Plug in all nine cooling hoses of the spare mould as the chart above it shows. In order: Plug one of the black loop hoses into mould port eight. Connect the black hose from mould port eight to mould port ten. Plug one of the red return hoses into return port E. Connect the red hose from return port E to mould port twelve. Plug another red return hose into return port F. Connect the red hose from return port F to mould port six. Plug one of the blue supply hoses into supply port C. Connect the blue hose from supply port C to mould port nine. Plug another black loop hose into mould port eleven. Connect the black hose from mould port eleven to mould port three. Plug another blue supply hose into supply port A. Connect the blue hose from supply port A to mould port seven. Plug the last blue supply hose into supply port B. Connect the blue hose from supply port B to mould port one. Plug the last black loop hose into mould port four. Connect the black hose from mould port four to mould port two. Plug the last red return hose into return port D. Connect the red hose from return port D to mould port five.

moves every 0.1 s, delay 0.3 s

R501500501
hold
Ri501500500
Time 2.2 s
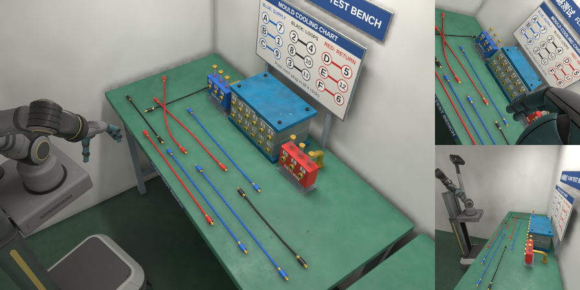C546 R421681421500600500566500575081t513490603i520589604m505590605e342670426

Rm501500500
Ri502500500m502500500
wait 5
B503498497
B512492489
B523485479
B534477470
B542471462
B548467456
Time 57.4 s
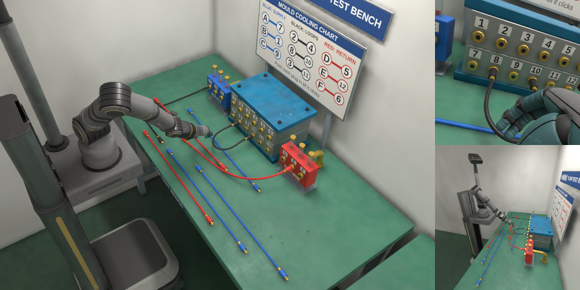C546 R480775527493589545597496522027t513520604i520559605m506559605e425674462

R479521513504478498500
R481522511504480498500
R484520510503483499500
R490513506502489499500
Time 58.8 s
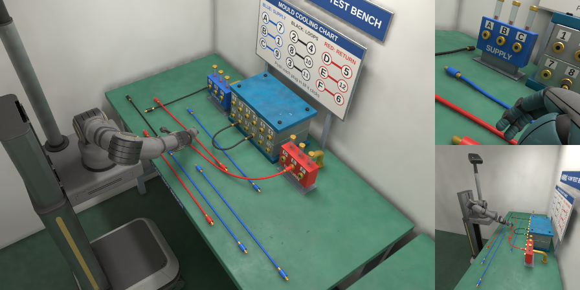C546 R467786534477586544576488564027t513520604i520559605m506559605e431702440

R497513507500501500500
hold
hold
Rt499504500i500495500m500494500
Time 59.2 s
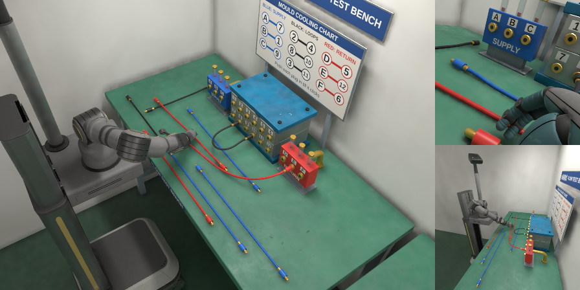C546 R464793538476587544576488564027t513520604i520559605m506559605e436704445

Rt499509501i500490500m500490500
Rt499503500i500499500m500498499
Rt500511497i499495499m499494498
Rt500517494i498492497m499492496
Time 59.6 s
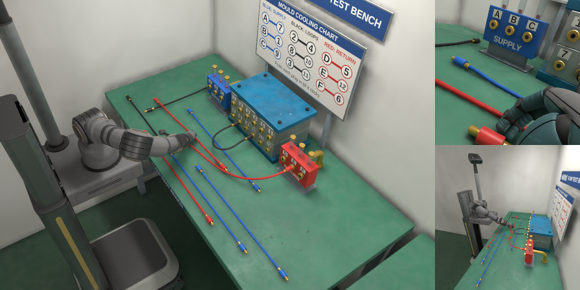C546 R464794539477587544576488564024t514521604i520558605m506558605e437705446

Rm499490497
Rt501514495
Ri499491497
Rt502514495
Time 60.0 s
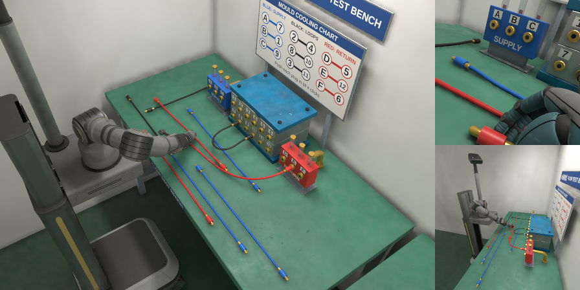C546 R464795539477587544576488564014t514528604i520554605m506554604e438705446

hold
hold
R500492500499501501500
R501481500499504501500
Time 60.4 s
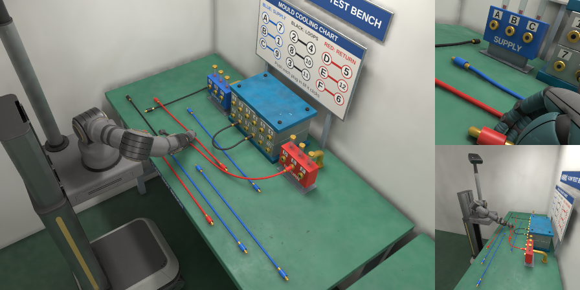C546 R464794539477587544576488564011t513529604i520553605m506553604e437705446

R505471498499508501500t501512496i499492498m500494498
R510469494499512502500t500509497i499493498m500496498
R517474490498516502500t500510497m500495498
R522480487498519503500t501512496i499492498m500494498
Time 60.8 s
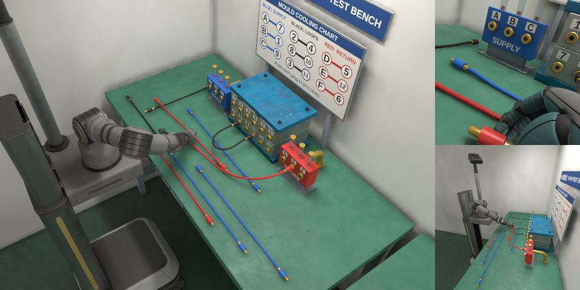C546 R464793539477587544577488563011t514529604i520553605m505552605e437701447

R526487486498521503500t501510497i499494498m500495499
R527490485498522504500
R528492485498522503500
R528492485498522503500t501511496m499495497
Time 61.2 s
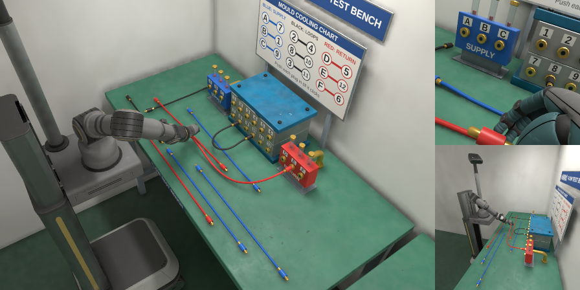C546 R470782536484587546588492547012t513528604i520553605m505552605e432688452

R528492484498521503500t501513496i498493498m499494497
R528492484499521504500t501511496i499494498m500495497
R528492484499521504500t501513496i499493498
R528492485499522504500t502515494i499491497m500494497
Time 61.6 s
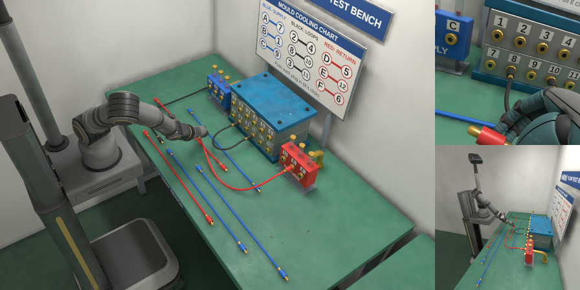C546 R480779530492588548598497522012t513528604i520553605m505552605e430679460

R528493485499522503500t502516494
R528494485499522503500i498490497m499492497
R529495485500522504500
R529495486500522504500
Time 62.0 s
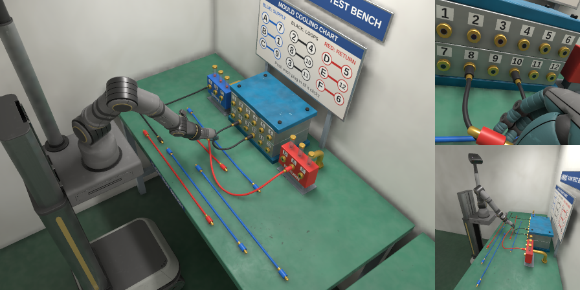C546 R490776524500588548600502495011t513528604i520553605m506552604e429673469

R529497486500521504500
R529497486500521503500
R529498485501522503500e505503534
R529499486501522503500e505506538
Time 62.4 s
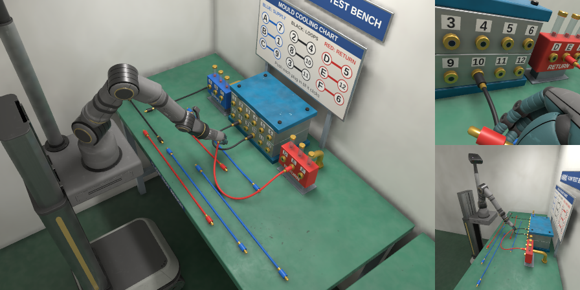C546 R499775520508588547596506472011t513528604i520552605m505551605e429671480

R528498487501521503500e505508536
R528497488501519502500e508510523
R528499489501520502500e513512506
R529501488502521503500e518515494
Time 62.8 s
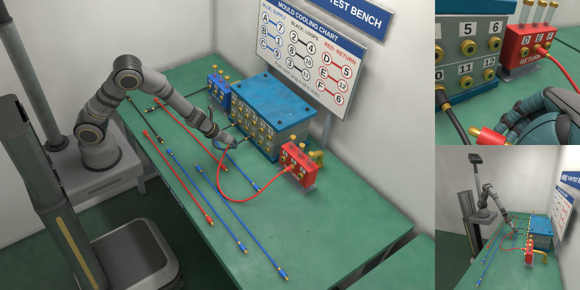C546 R510774514517588545584511447011t513528604i520552605m505551605e431671492

R530506489503521504500
R530510491503521503500
R529515494502518502500
R526519498502515501500
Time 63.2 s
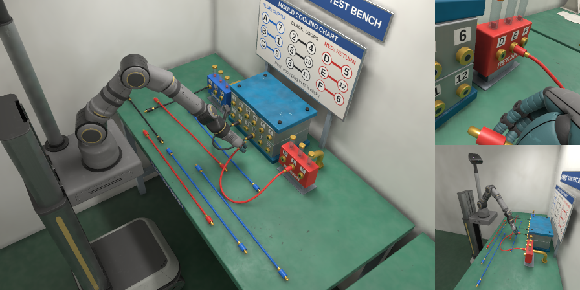C546 R520773510525588541568514428011t513528604i520552605m505551605e435676496

R521519500502511501500
R517516502501508500500
R511510501501505500500
hold
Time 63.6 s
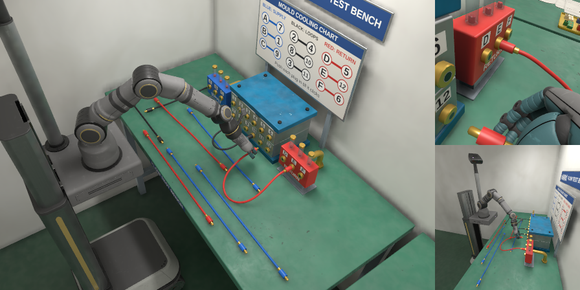C546 R531777507531588537548519415011t513528604i520552605m505551605e443685495

R501501500500501500500t501512496i498491497m500495498
Rt501510497i499492497m500496499
hold
hold
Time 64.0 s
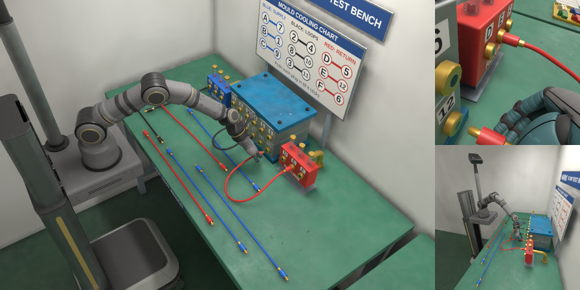C546 R537782507534587535540521411011t513528604i520552605m505551605e447692496

hold
R504498500498497503500
R507497501497495506500
R506497501497495506500
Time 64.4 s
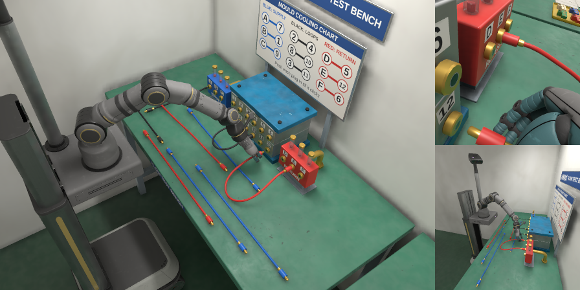C546 R537783507534587535539521410011t513527604i520552605m505551605e447692496

hold
hold
hold
R500500500
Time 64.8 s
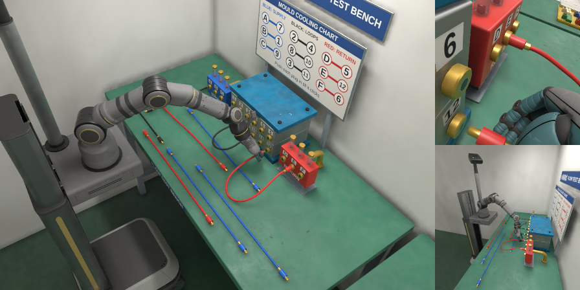C546 R539782507528590534542520412011t513527604i520552605m505551605e449694494

hold
hold
R500500500
hold
R501500500
hold
R500500500
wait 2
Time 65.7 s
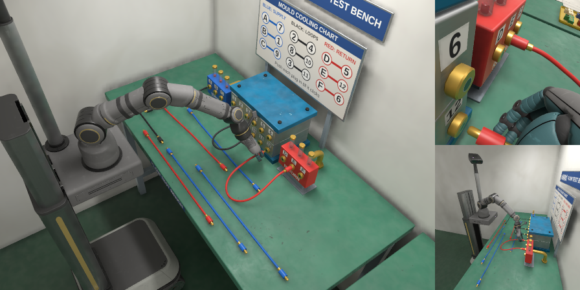C546 R539782507526590534543520412011t513527604i520552605m505551605e449694494

R501499501499501501500
R502499502498501503500
R503500503498501503500
R504500502
R505499503
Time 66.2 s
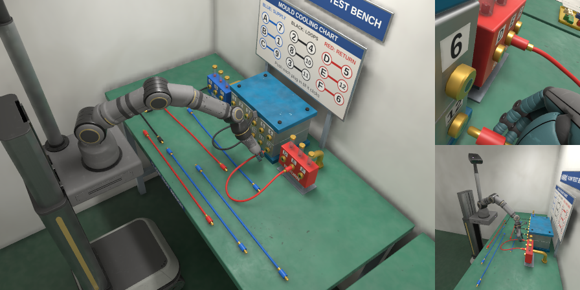C546 R539782508526591533542520412011t513527604i520552605m505551605e449694494

R504499504500501500500
R503499503
hold
R501500501t502513496i498492497m501496498
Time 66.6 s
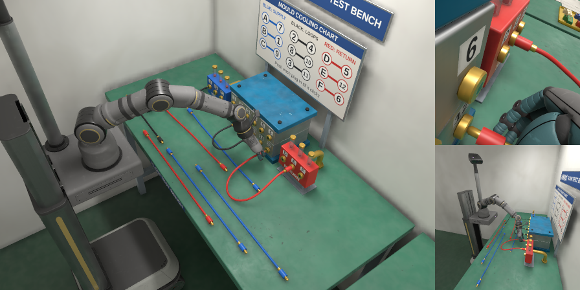C546 R540782509524592531541520411011t513527604i520552605m505551605e450697495

Rt502515495i498491497m501495498
Rt502516494m500494497
Rt503520492i498488496m499492497
R503500502t503523490i498486495m499491496
R505500503500501500500t503524490m500490496
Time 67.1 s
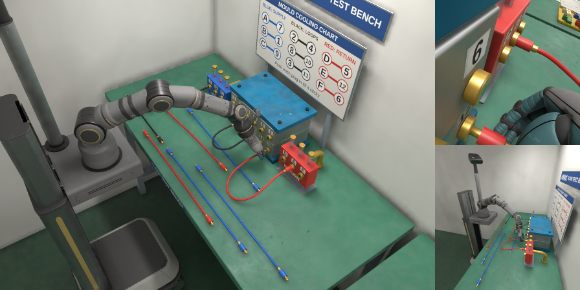C546 R541782509525592531540520411011t513528604i520552605m506551605e450698495

R506500505m500490495
R506500507t505523490i497486494
R507500508500501500500
R508500509
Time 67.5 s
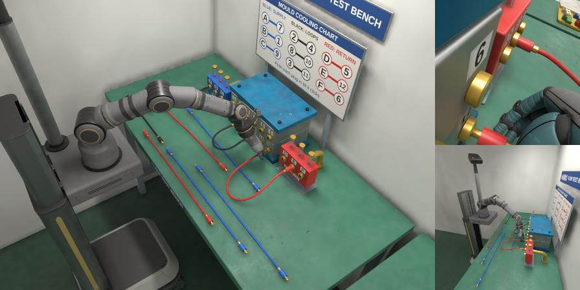C546 R541782509525592531540520410010t512529604i520551605m506551605e451699496

R509500510501501499500
R509500511
R509500512501500499500t505523490i499488496m499487494
R508501511500500499500
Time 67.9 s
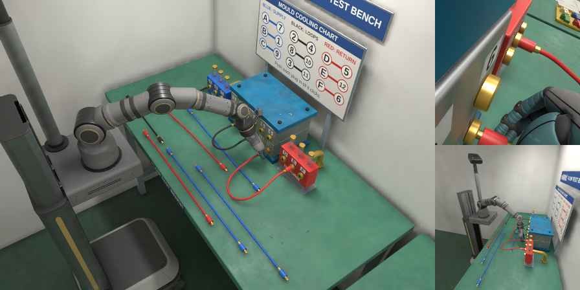C546 R543782510525592530538519409010t511529604i519552605m505552605e452701497

hold
hold
hold
R502501504501500500500
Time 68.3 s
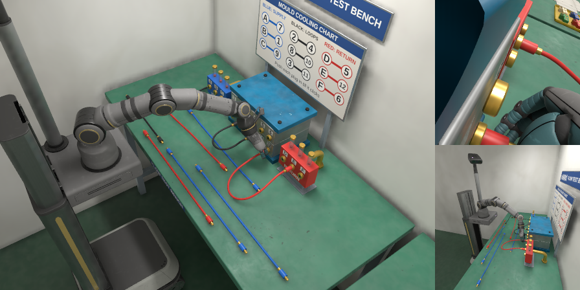C546 R544782511525592530536519409010t509530603i519552605m504553605e452704498

R499500499500500500500
R498500497
R498500498t504517493i499490497m501490496
Rt501506498i500497499m500497499
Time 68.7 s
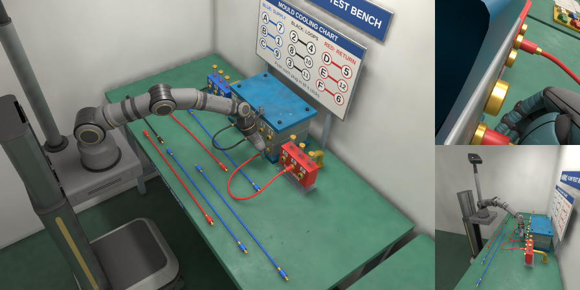C546 R544782511525592529536519409010t509530603i519553605m503553605e452704498

R499500499t499500500i500501500m499501500
Rt499499500i499502500m499502500
Rt499499500i499502500m499502500
Rt499499500i499502500m500503500
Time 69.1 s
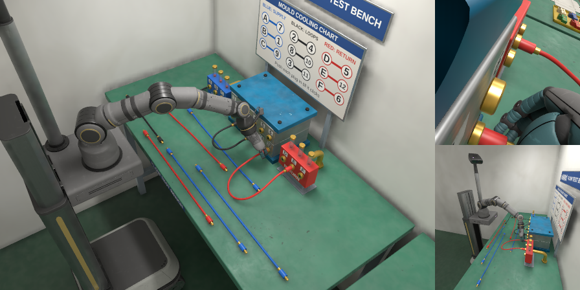C546 R543782511526592529536519409012t511529603i520553605m504553605e452702497

Rt500494500i500505500m500505500
Rt501492500i501503500m501503500
Rt502493500i501502500
Rm502501500
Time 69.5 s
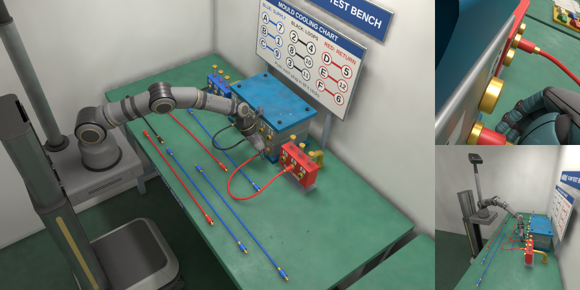C546 R543782510526592529536519409017t510527604i519556605m503556605e452702497

R499497499t502499501
R495482495
R490466489
R480460482
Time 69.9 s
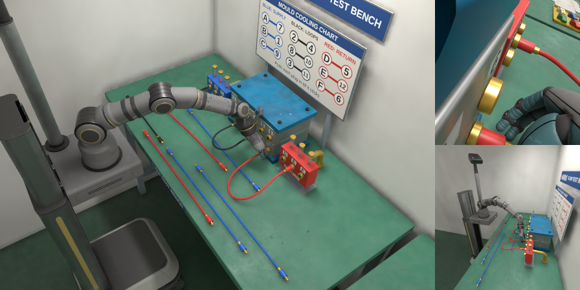C546 R543782510525592529536519409027t512520604i520559605m505559605e452702497

R472464477
R464472475e470454489
R462479475
R472488482
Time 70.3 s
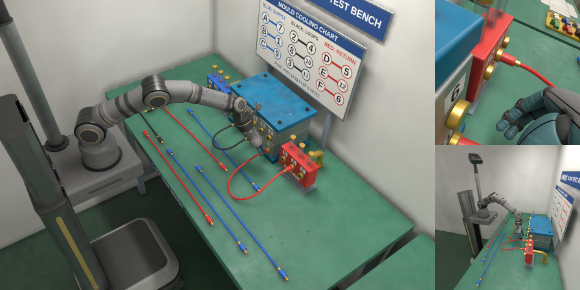C546 R538771506526592529536519409027t513520605i520559605m505559605e448692494

R486495490
R496499497
hold
hold
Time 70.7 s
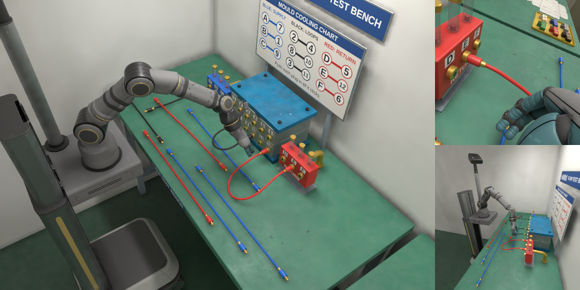C546 R527764499526592529536519409027t513520605i520559605m505559605e438678491

hold
B500493500
B500482500
B500469501
B500457501
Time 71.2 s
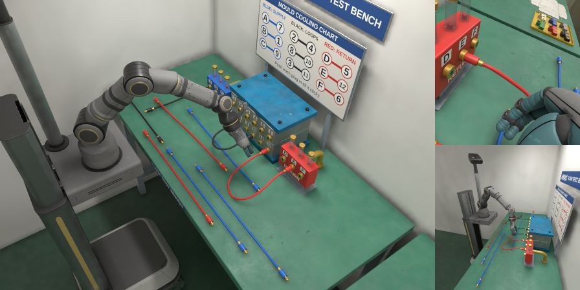C546 R526764498526592529536519409027t513520605i520559605m505559605e437677490

B500448501
B500441501
B500438501
B500437501
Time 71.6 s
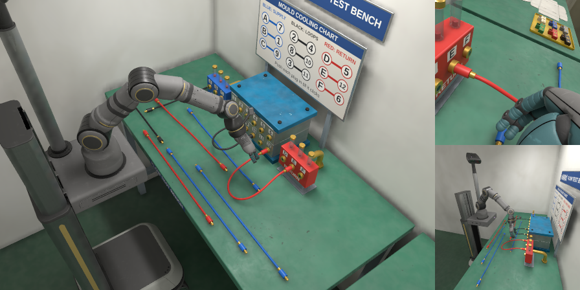C546 R532764488526592529536519409027t513520605i520559605m505559605e444677480

B500440501
B500445501
B500453500
B500463500
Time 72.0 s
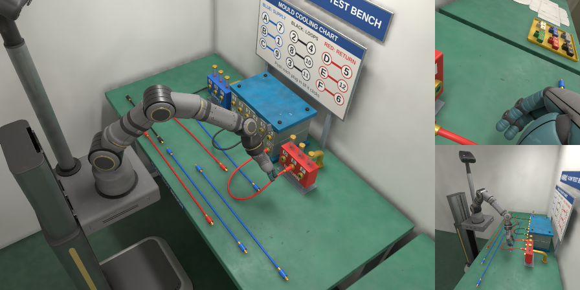C546 R545765469525592529536519409027t513520605i520559605m505559605e458677458

B500475500
B500488500
hold
hold
